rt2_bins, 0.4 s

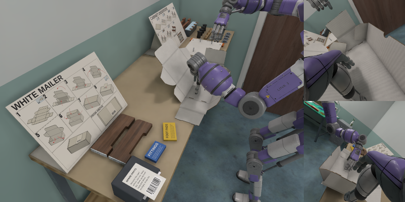R 454 -210 1009, 2 20 -98, 10 98 20, 66, tips 15 6 124, 21 87 125, 4 87 125, -12 88 122. L 478 53 836, 0 0 -100, -10 100 0, 90, tips 16 4 124, 21 -102 125, 5 -100 127, -13 -103 122. Base. Camera 318 951 1455, 34 -69 -63, -90 -43 -1

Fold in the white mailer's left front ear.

0 133 196 127 107 131 124 6 128 121 128 128 134 128 128 135 128 128 135 128 117 151 181 128 129 157 0 127 131 129 128 128 128 128 127 128 128 128 128 128 128 128
